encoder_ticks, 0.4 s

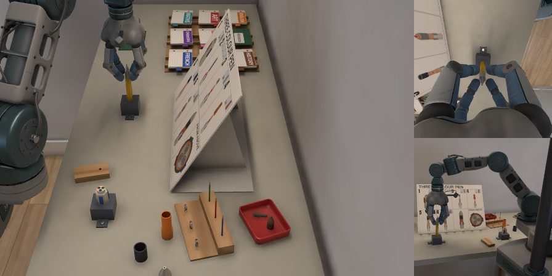R joints 14 -74 36 73 0 71 -68, 455 361 127, 0 0 -100, -61 79 0, 26, tips 0 -22 157, 23 0 157, 0 22 157, -23 0 157. Torso joints 548. Camera 433 -806 798, 16 77 -61, 98 -20 1
2209,1206,2459,2882,2048,2854,1273,26,0,-22,157,23,0,157,0,22,157,-23,0,157,548

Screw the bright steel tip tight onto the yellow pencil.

2217,1200,2463,2876,2041,2855,688,25,0,-23,157,23,0,157,0,23,157,-23,0,157,548
